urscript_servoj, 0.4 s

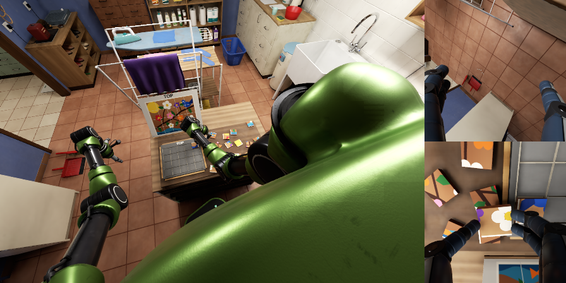R joints -1 13 75 -39 -100 -74, 521 -280 75, 0 -1 -100, 31 95 -1, 43, tips 0 -30 145, 12 30 147, -12 30 147. L joints 0 37 56 0 -104 0, 727 221 182, 48 0 -88, -88 0 -48, 126, tips 0 75 145, 12 -74 147, -12 -74 147. Torso joints 798. Base. Head -37 61. Camera 88 -39 955, 38 -29 -88, -60 -80 0
servoj([-0.0212, 0.2238, 1.3020, -0.6734, -1.7475, -1.2845]) # right
rq_move(167) # right
set_thumb([0.000, -0.030, 0.145]) # right
set_index([0.012, 0.030, 0.147]) # right
set_middle([-0.012, 0.030, 0.147]) # right
servoj([-0.0003, 0.6443, 0.9800, -0.0005, -1.8216, 0.0000]) # left
rq_move(0) # left
set_thumb([0.000, 0.075, 0.145]) # left
set_index([0.012, -0.074, 0.147]) # left
set_middle([-0.012, -0.074, 0.147]) # left
set_torso([0.798])
set_base([0.000, 0.000, 0.0000])
set_head([-0.6412, 1.0687])

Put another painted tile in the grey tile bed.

servoj([-0.2451, 0.4483, 0.9575, -0.5720, -1.8234, -0.9688]) # right
rq_move(197) # right
set_thumb([0.000, -0.023, 0.143]) # right
set_index([0.012, 0.023, 0.146]) # right
set_middle([-0.012, 0.022, 0.146]) # right
servoj([0.0000, 0.6432, 0.9823, -0.0001, -1.8225, -0.0006]) # left
set_base([0.000, 0.000, 0.0002])
set_head([-0.6396, 1.0685])
